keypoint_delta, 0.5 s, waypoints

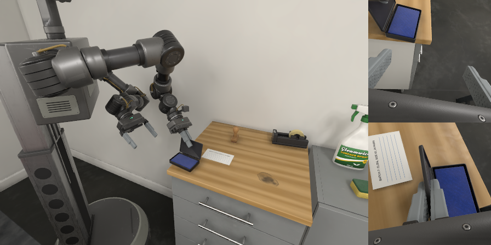R 18 449 709, 47 69 -55, -57 -24 -78, 5. L -175 419 702, 65 57 -50, -61 -2 -80, 106. Camera 516, -1 44 90, 100 2 0

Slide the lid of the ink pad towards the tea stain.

R668499397510500512520502517
